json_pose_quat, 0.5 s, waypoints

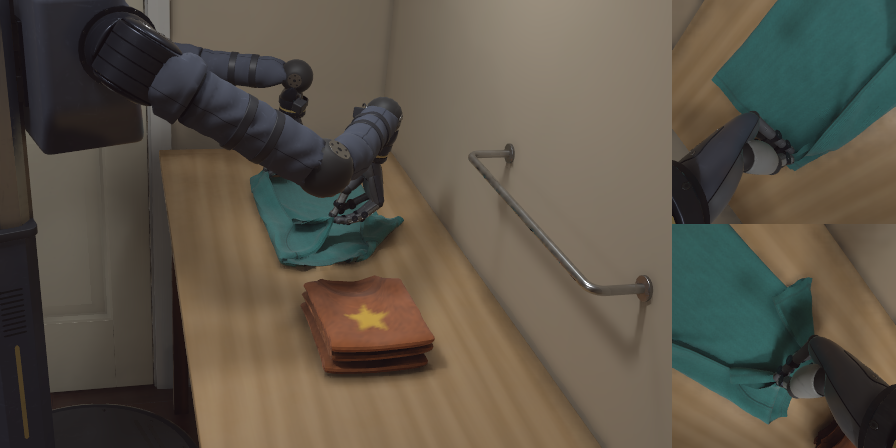R 510 -120 70, -72 17 -67, 66 -15 -74, 0, tips 14 44 124, 22 46 124, 8 54 127, -13 47 122, -28 49 110. L 524 181 39, -60 26 -76, -69 30 65, 0, tips 15 -40 125, 22 -51 126, 5 -50 125, -13 -47 122, -28 -49 109. Camera -372 -1442 864, 49 74 -46, 85 -52 7
{"right": {"position": [0.510, -0.120, 0.070], "rotation": [0.318, -0.717, -0.567, 0.249], "gripper": 0.000, "thumb": [0.014, 0.044, 0.124], "index": [0.022, 0.046, 0.124], "middle": [0.008, 0.054, 0.127], "ring": [-0.013, 0.047, 0.122], "little": [-0.028, 0.049, 0.110]}, "left": {"position": [0.524, 0.181, 0.039], "rotation": [0.192, 0.515, -0.783, -0.291], "gripper": 0.000, "thumb": [0.015, -0.040, 0.125], "index": [0.022, -0.051, 0.126], "middle": [0.005, -0.050, 0.125], "ring": [-0.013, -0.047, 0.122], "little": [-0.028, -0.049, 0.109]}}

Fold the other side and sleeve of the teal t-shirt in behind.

{"right": {"position": [0.522, -0.125, 0.042], "rotation": [0.343, -0.711, -0.553, 0.266], "thumb": [0.022, 0.086, 0.096], "index": [0.018, 0.024, 0.112], "middle": [0.005, 0.038, 0.118], "little": [-0.028, 0.050, 0.110]}, "left": {"position": [0.529, 0.179, 0.033], "rotation": [0.212, 0.507, -0.773, -0.317], "thumb": [0.022, -0.087, 0.096], "index": [0.018, -0.024, 0.112], "middle": [0.005, -0.037, 0.118]}}
